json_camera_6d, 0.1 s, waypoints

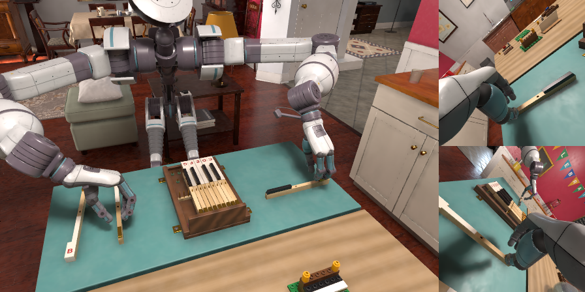R -281 183 794, 21 92 33, 93 -29 23, 21, tips 21 37 153, 30 78 154, 6 79 155. L 316 85 964, 10 85 52, -33 -46 82, 20, tips 21 -38 153, 30 -79 155, 6 -78 154. Base. Camera 651, 1 -84 -54
{"right": {"position": [-0.281, 0.183, 0.794], "rotation": [-0.311, -0.260, 0.914, 0.927, -0.294, 0.232], "gripper": 0.021, "thumb": [0.021, 0.037, 0.153], "index": [0.030, 0.078, 0.154], "middle": [0.006, 0.079, 0.155]}, "left": {"position": [0.316, 0.085, 0.964], "rotation": [-0.937, 0.257, -0.237, -0.334, -0.462, 0.822], "gripper": 0.020, "thumb": [0.021, -0.038, 0.153], "index": [0.030, -0.079, 0.155], "middle": [0.006, -0.078, 0.154]}, "base": [0.000, 0.000, 0.000]}

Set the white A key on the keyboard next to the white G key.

{"right": {"position": [-0.281, 0.189, 0.798], "rotation": [-0.317, -0.259, 0.912, 0.928, -0.285, 0.241], "gripper": 0.022, "thumb": [0.022, 0.037, 0.153], "index": [0.030, 0.079, 0.154], "middle": [0.006, 0.079, 0.155]}, "left": {"position": [0.316, 0.085, 0.964], "rotation": [-0.942, 0.247, -0.227, -0.320, -0.463, 0.827], "gripper": 0.020, "thumb": [0.021, -0.038, 0.153], "index": [0.030, -0.079, 0.155], "middle": [0.005, -0.080, 0.155]}, "base": [0.001, 0.000, 0.000]}
